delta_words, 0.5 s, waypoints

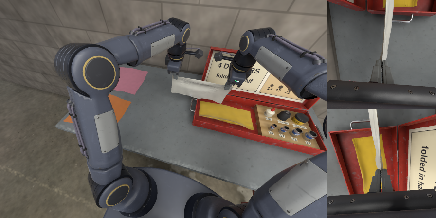R 291 396 438, 6 98 21, 30 -22 93, 3. L 61 395 510, 7 97 21, -29 23 -93, 3. Base. Camera 590, 0 79 61, 100 0 0

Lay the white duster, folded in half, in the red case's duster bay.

R right 1 tipaway 0 open 2 L right 0 tipaway 0 open 2 B497368496
